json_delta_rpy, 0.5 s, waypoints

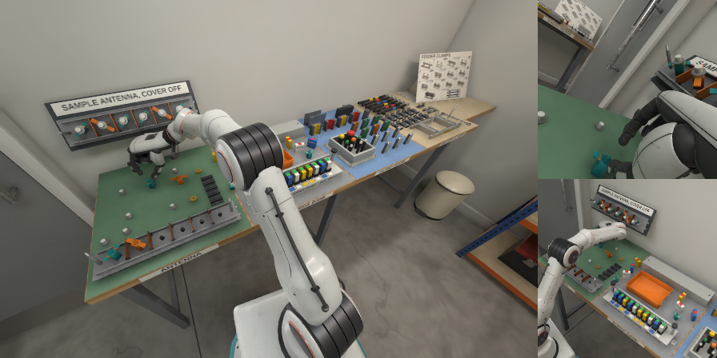R 718 402 72, 11 32 -94, 29 89 34, 11, tips 30 42 177, 30 91 178, 8 57 91, -14 54 84, -30 53 77. Base. Camera 19 132 611, 67 -23 -71, -32 -95 0

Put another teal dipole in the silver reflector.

{"arm": {"position": {"x": -8.7, "y": 3.6, "z": -23.7}, "rotation": {"roll": -14.5, "pitch": 4.8, "yaw": -1.2}, "thumb": {"thumb_x": 0.2, "thumb_y": -0.2, "thumb_z": 0.3}, "index": {"index_x": 0.0, "index_y": 0.4, "index_z": 0.2}, "middle": {"middle_x": 0.0, "middle_y": 0.1, "middle_z": 0.0}, "ring": {"ring_x": -0.3, "ring_y": 0.4, "ring_z": 0.2}, "little": {"little_x": 0.7, "little_y": 0.5, "little_z": 0.8}}, "base": {"forward": -0.1, "left": 0.2, "turn_left": 0.0}}
